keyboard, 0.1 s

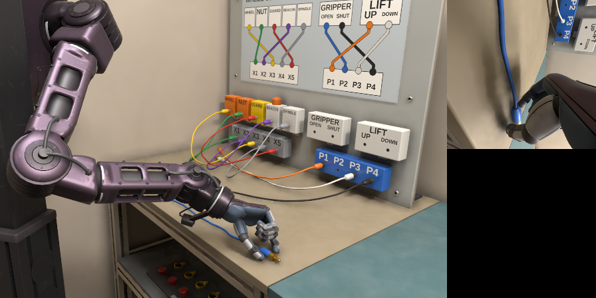R 89 397 666, 47 66 -59, 78 1 63, 17, tips 12 19 104, 13 60 105, 5 36 62, -8 34 56, -18 33 50. Base. Camera 408, 0 28 96, 100 -1 0

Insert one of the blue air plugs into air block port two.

> x5 thumb 0 2 0 index 0 -2 0
